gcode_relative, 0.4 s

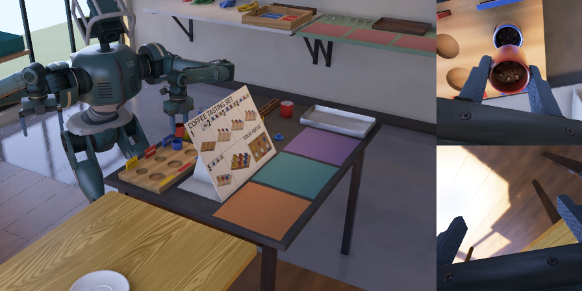R 284 -374 214, -1 -1 -100, 25 97 -1, 110. L 391 118 120, -1 1 -100, 6 100 1, 43. Base. Camera 1945 -839 1007, -71 52 -47, 59 80 0

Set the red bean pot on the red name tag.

T2 G91 G1 X18.2 Y-79.8 Z-7.2 A0.0 B0.0 C0.0 S39.1
